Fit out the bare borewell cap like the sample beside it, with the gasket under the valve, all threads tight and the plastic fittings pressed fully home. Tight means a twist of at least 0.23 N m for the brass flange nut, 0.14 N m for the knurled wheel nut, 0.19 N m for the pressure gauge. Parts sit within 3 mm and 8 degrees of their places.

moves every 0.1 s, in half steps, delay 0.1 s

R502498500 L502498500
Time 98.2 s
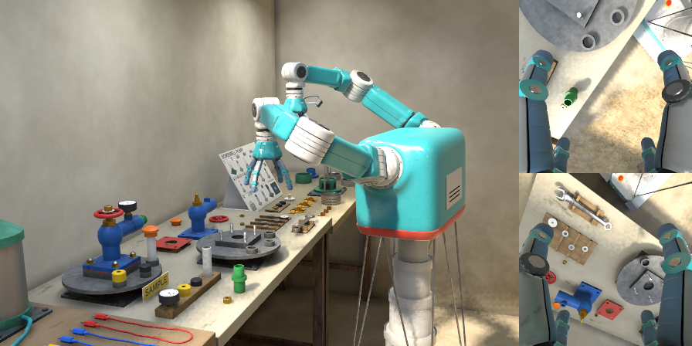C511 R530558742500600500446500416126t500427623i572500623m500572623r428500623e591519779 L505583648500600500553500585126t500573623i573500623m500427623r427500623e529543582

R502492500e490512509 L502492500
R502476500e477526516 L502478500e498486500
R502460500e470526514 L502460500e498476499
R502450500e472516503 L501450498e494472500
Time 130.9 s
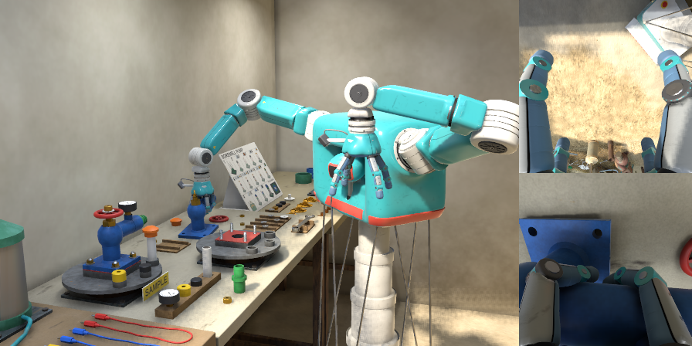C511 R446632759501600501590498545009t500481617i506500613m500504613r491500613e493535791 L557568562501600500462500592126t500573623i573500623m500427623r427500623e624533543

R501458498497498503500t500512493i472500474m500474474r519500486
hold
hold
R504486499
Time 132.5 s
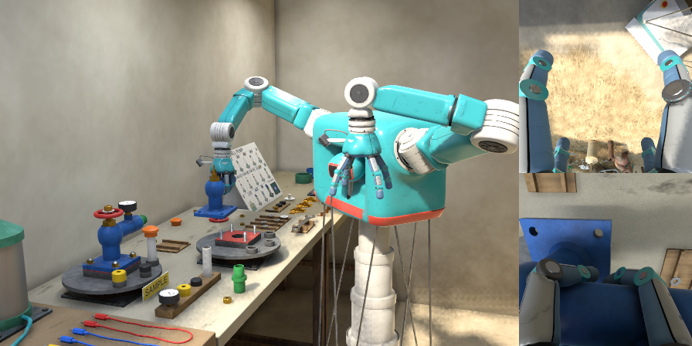C511 R468607725497600491591507541009t500482616i506500613m500504613r492500613e497523790 L557568562501600500462500592126t500573623i573500623m500427623r427500623e624532543

R569476398489502505500e471478435
R568480402488502503500e468480423
R560492417490502502500e473486426 Le500504502
R543502440
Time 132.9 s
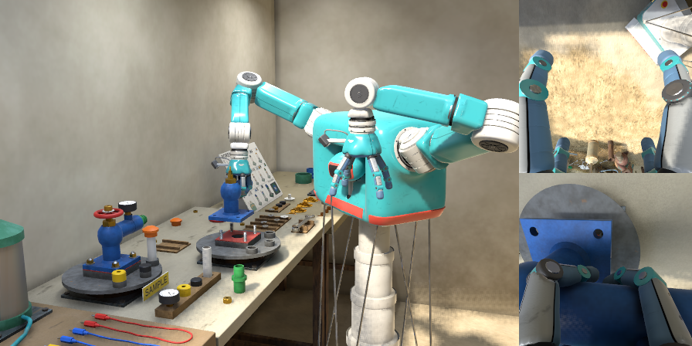C511 R483606701495599487591510540008t500482616i506500613m500504613r492500613e488517771 L557568562501600500462500592126t500573623i573500623m500427623r427500623e624532543

R525506469
R510494489
hold
hold
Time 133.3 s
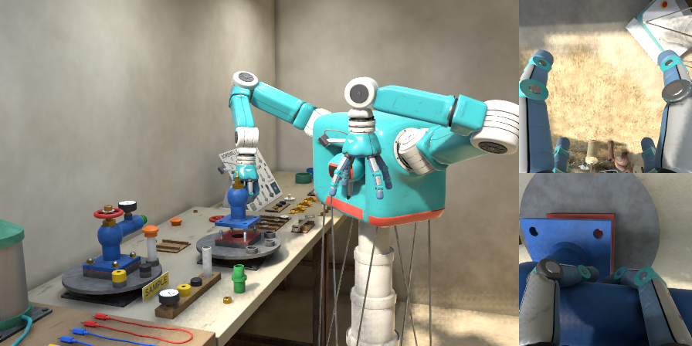C511 R486609697495599486591510539009t500482616i506500613m500504613r492500613e486518766 L557568562501600500462500592126t500573623i573500623m500427623r427500623e624533543

R502484501492500502500
hold
R502486501495500503500
hold
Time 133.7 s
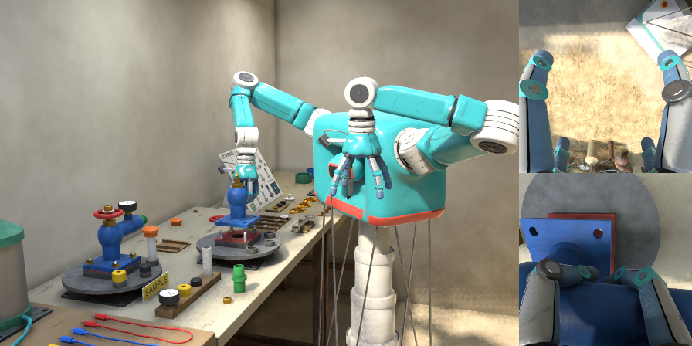C511 R486608697495599485591511539009t500482616i506500613m500504613r492500613e487518767 L557568562501600500462500592126t500573623i573500623m500427623r427500623e624533543

hold
R500498500497500503500
R500510500499498502500
R500514502
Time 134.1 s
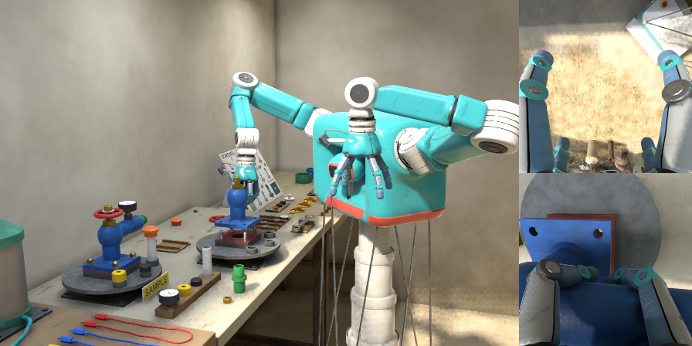C511 R486610697494599486591511540009t500482616i506500613m500504613r492500613e486518766 L557568562501600500462500592126t500573623i573500623m500427623r427500623e624533543

R502506500
hold
R504488501
hold
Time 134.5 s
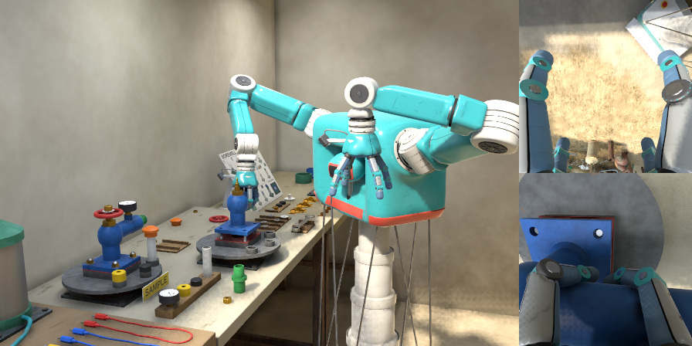C511 R486614697494599487591511540008t500482616i506500613m500504613r492500613e484521764 L557568562501600500462500592126t500573623i573500623m500427623r427500623e624533543

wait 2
R502484501
hold
R504482501
hold
R502484501495500503500
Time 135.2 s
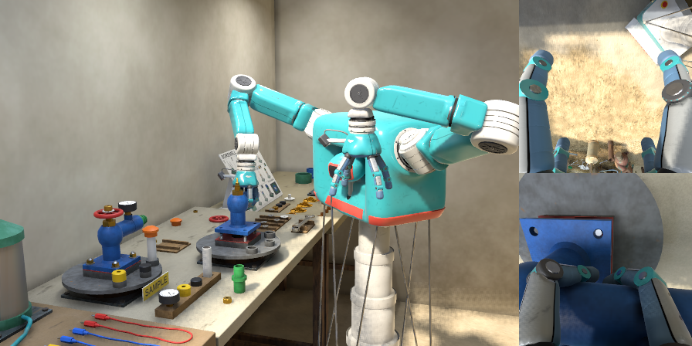C511 R486614697494599487591511540008t500482616i506500613m500504613r492500613e485521764 L557568562501600500462500592126t500573623i573500623m500427623r427500623e624533543

R502486501
R502488501
R504498501
R504508499
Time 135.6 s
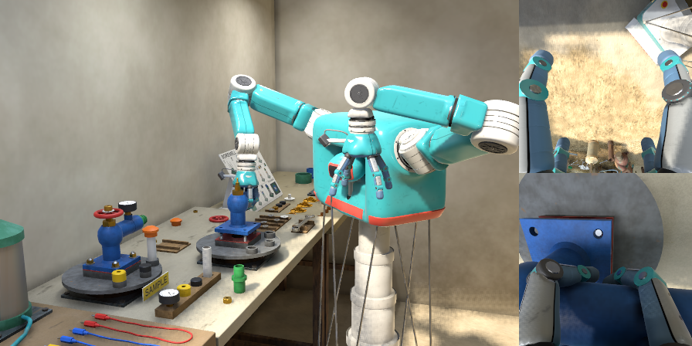C511 R486614697494599486591511540008t500482616i506500613m500504613r492500613e485521764 L557568562501600500462500592126t500573623i573500623m500427623r427500623e624533543

R502514501e496506491
R502512501e498506492
R504502501e500506500
Re501502506
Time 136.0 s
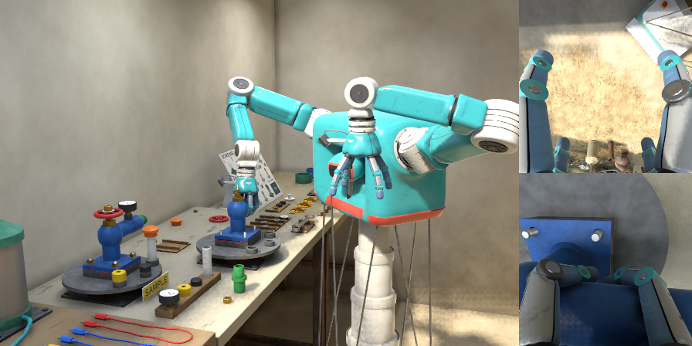C511 R486619697494599486591511540008t500483616i506500613m500504613r492500613e483523762 L557569562501600500462500592126t500573623i573500623m500427623r427500623e624532543

Rt500521487i461500465m500463465r527500477
hold
R502500501500500500500t500516491i469500475m500470475r522500484
Rt500504497i488500491m500488491r509500494
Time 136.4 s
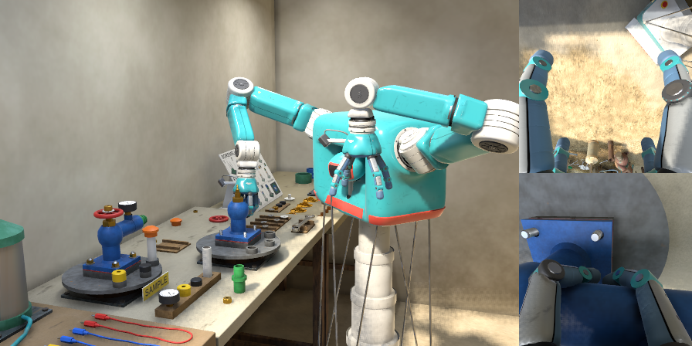C511 R486619697494599486591511540006t500484616i505500617m500504616r492500614e483523762 L557568562501600500462500592126t500573623i573500623m500427623r427500623e624532543

R502498501t500498500i501500497m500500497r500500499
Rt500497500i502500497m500501497r498500499
Rt500497501i502500498m500502498r497500500
Rt500496501i503500499m500503499r497500500
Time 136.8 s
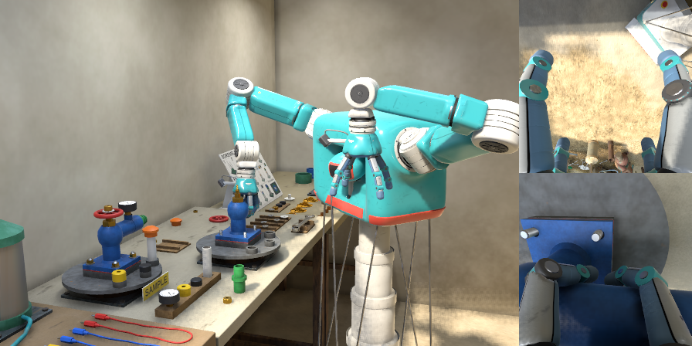C511 R486620696494599487591510540014t500480617i509500615m500507615r489500614e482523761 L557568562501600500462500592126t500573623i573500623m500427623r427500623e624532543

Rt500482504i524500505m500526505r479500506
Rt500467505i541500506m500544507r462500507
Rt500459503i555500503m500555504r454500506
Rt500477502i532500502m500532503r471500503
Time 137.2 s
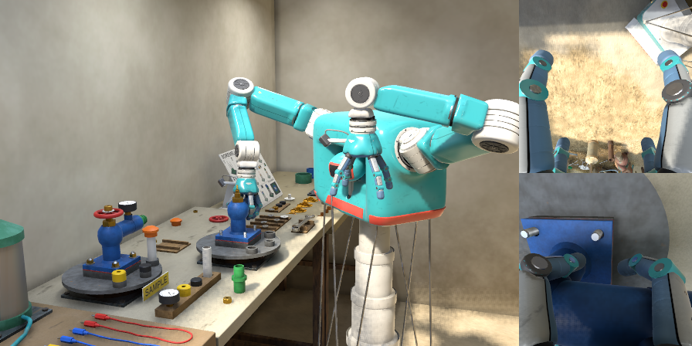C511 R486620697494599486591511540078t500450623i542500622m500542622r459500622e483523762 L557568562501600500462500592126t500573623i573500623m500427623r427500623e624532543

Rt500495501i513500501m500513501r487500501
Ri499500501m500499501
Ri497500501
hold
hold
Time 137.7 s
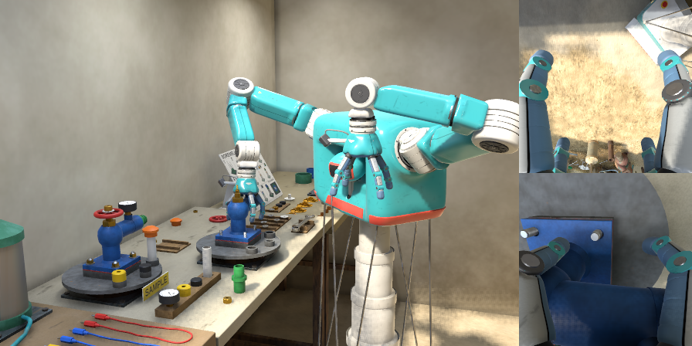C511 R486620697494599486591511540096t500445624i555500623m500555623r446500623e483523762 L557568562501600500462500592126t500573623i573500623m500427623r427500623e624532543

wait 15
R502494501
R502474501
R500452500
R500434500
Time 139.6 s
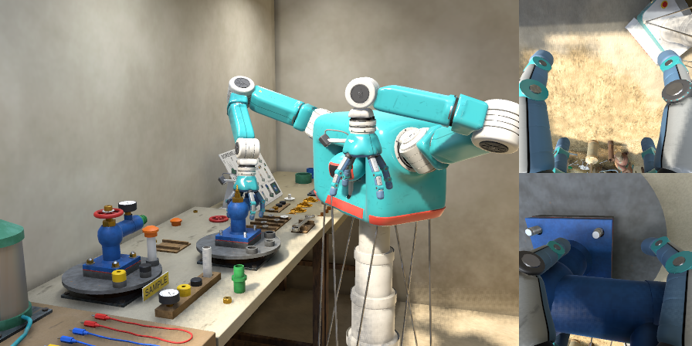C511 R486616697494599486591511540096t500445624i555500623m500555623r446500623e483522763 L557568562501600500462500592126t500573623i573500623m500427623r427500623e624532543

R502424500
R502420500
R500422500
R500432502
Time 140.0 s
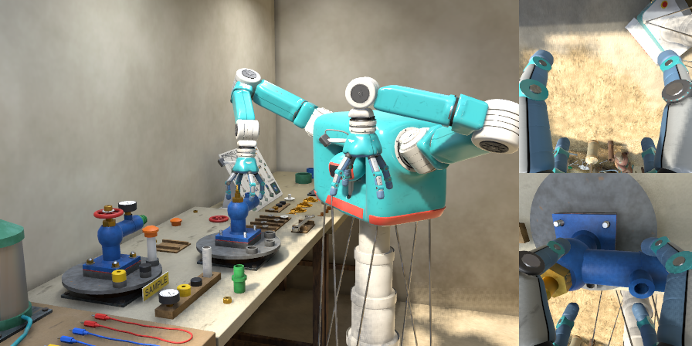C511 R486599697494599486591511540096t500445624i555500623m500555623r446500623e490514769 L557568562501600500462500592126t500573623i573500623m500427623r427500623e624532543

R500448502e521476509
R500470500e513484503
Re504496499
hold
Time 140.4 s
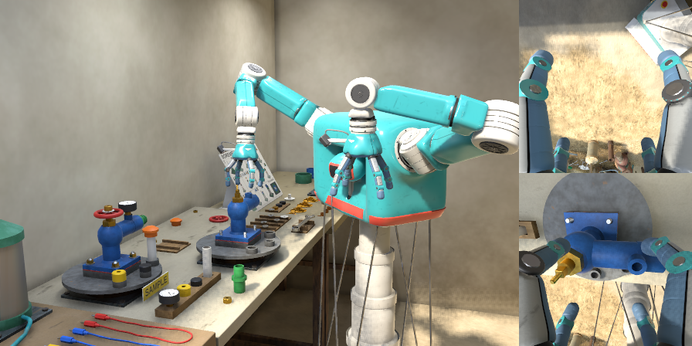C511 R486592697494599486591511540096t500445624i555500623m500555623r446500623e492511771 L557568562501600500462500592126t500573623i573500623m500427623r427500623e624533543

hold
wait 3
R500500502
hold
hold
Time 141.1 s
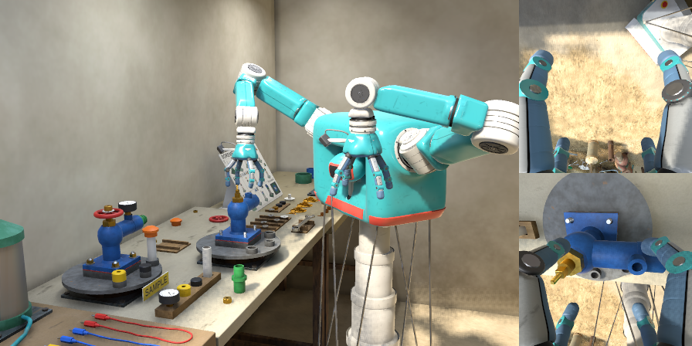C511 R486592697494599486591511540096t500445624i555500623m500555623r446500623e492511771 L557568562501600500462500592126t500573623i573500623m500427623r427500623e624533543

hold
B500500496
B499500484
B498500465
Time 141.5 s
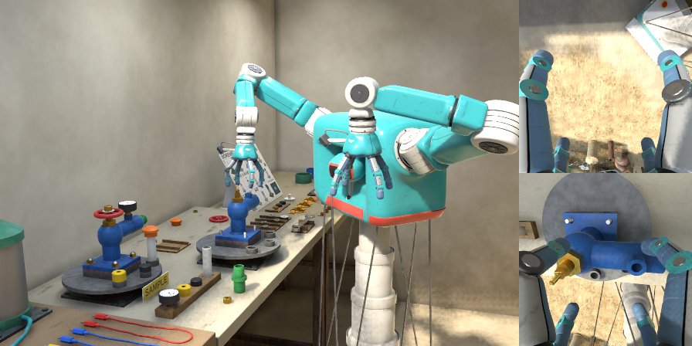C511 R486592697494599486591511539096t500445624i555500623m500555623r446500623e492511771 L557568562501600500462500593126t500573623i573500623m500427623r427500623e624533543

L500498502 B498499449
L499498502 B497498440
R498500500 L496498501 B497497434
R500498502 B497496433
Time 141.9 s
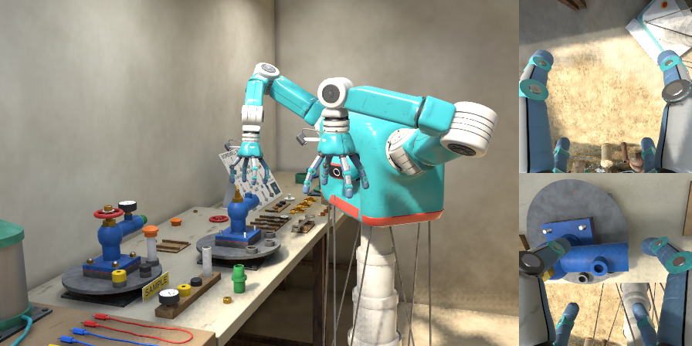C511 R490592711492599487596511526096t500445624i555500623m500555623r446500623e505511782 L541568568501600500476500597126t500573623i573500623m500427623r427500623e607533539

B498494441
R500498500 B498492453
B498490469
hold
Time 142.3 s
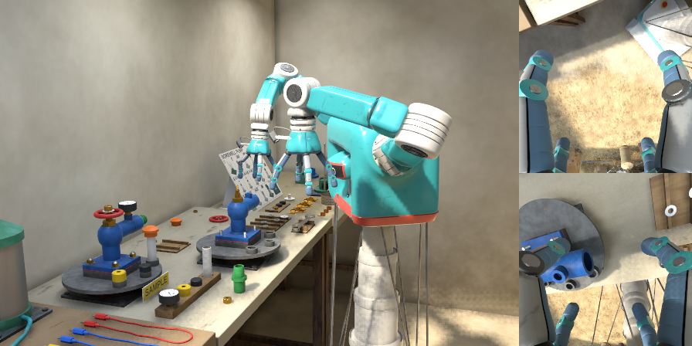C511 R497592726490599488599511511096t500445624i555500623m500555623r446500623e524511793 L524568576501600500491500600126t500573623i573500623m500427623r427500623e583533537

R501496496 L505498497
hold
hold
hold
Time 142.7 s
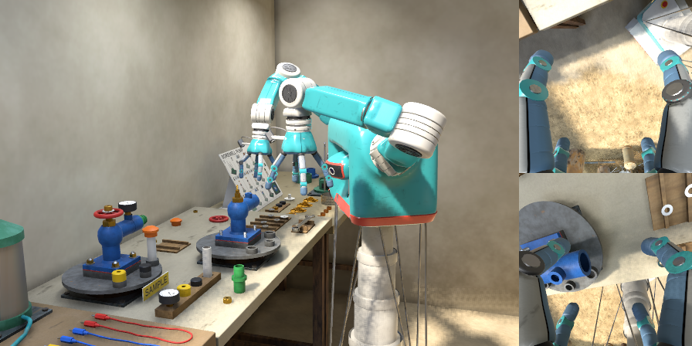C511 R497592726490599489599511509096t500445624i555500623m500555623r446500623e526511794 L523568576501600500493500600126t500573623i573500623m500427623r427500623e580533537

R504512517i498500500m500499500r502500500 B500500500
R512528540502498500500t500508500i489500500m500490500r510500500
R514546563503496497500t500510500i487500500m500488500r512500500
R519558578505494495500t500510499i488500500m500488500r512500500
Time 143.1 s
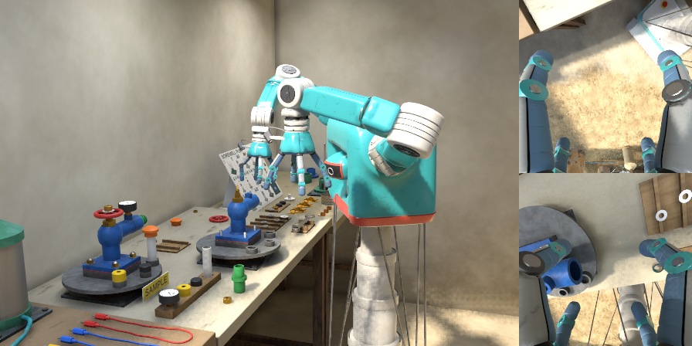C511 R497596732491599489599510510088t500449624i550500623m500551623r450500623e527513797 L522568576501600500493500600126t500573623i573500623m500427623r427500623e579532537

R523562585505494495500t500507499i488500500m500488500r512500500
R521564585505494495500t500505500i488500500m500488500r512500500e534534547
R519566586507492494500t500505500i488500500m500488500r512500500e533530539
R522566587507492494500t500511500i495500500m500495500r505500500e534534537
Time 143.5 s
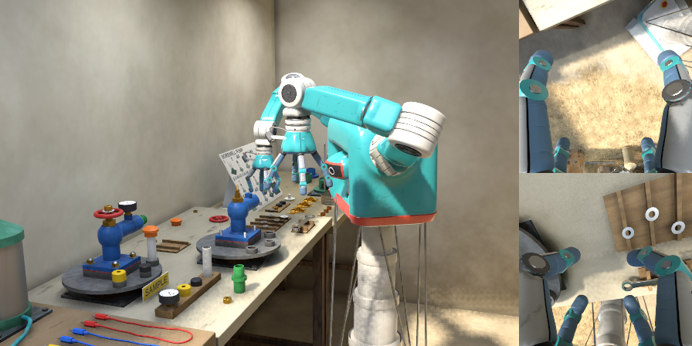C511 R502611750495600492599506515065t500458623i536500623m500537623r464500623e534521808 L522568576501600500493500600126t500573623i573500623m500427623r427500623e580532537

R524566587507492494500t500512500i495500500m500494500r505500500e537544540
R521568585507494496500t500504499i493500498m500492498r508500498e534542535
R519568582505494497500t500516494i471500488m500471488r529500488e532540529
R518564572505496497500t500503499i496500499m500495499r505500499e524536523
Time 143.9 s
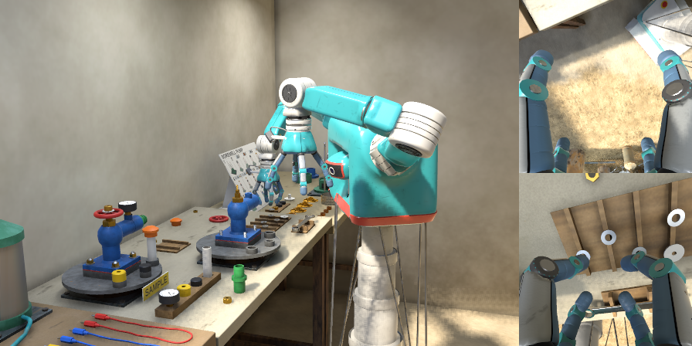C511 R507626769500600497598501521047t500468623i528500622m500528623r472500623e541529816 L523568576501600500493500600126t500573623i573500623m500427623r427500623e580532537

R514554554503498497500t500518494i481500491m500480491r520500491
R508542533t500496503i514500505m500514505r486500505
R504522516m500512504
Ri515500506
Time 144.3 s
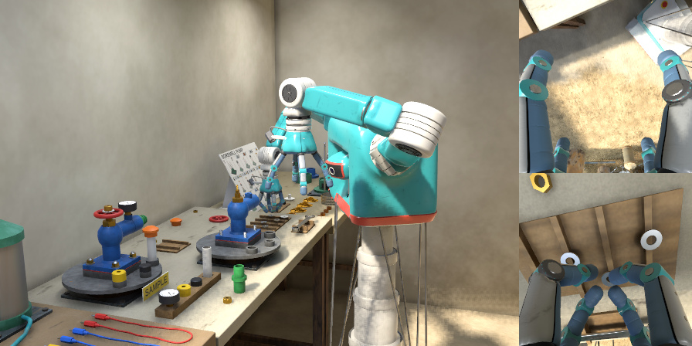C511 R510637779502600499597499523025t500478620i517500619m500517619r484500619e545535820 L523568576500600500493500600126t500573623i573500623m500427623r427500623e580532537

hold
hold
hold
hold
hold
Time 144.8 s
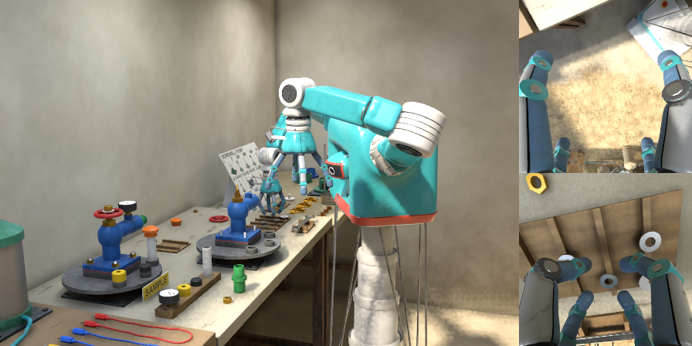C511 R510637779501600499597499523043t500472623i529500623m500528623r472500623e545535820 L523568576501600500493500600126t500573623i573500623m500427623r427500623e580532537

R500496498
hold
hold
hold
R505518503
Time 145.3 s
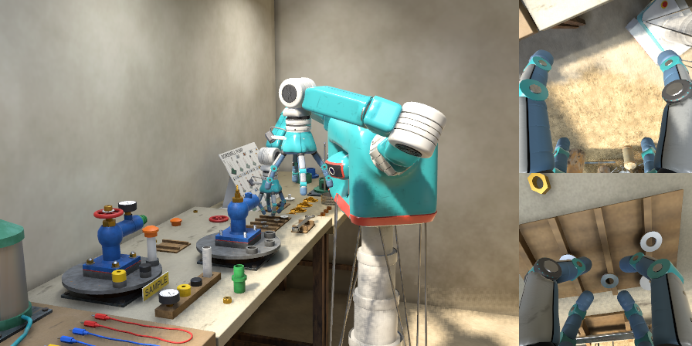C511 R509637779502600499597499523043t500472623i529500623m500528623r472500623e544535820 L523568576501600500493500600126t500573623i573500623m500427623r427500623e580532537

R507536504
R507534504e490522500
R502522501e494520501
hold
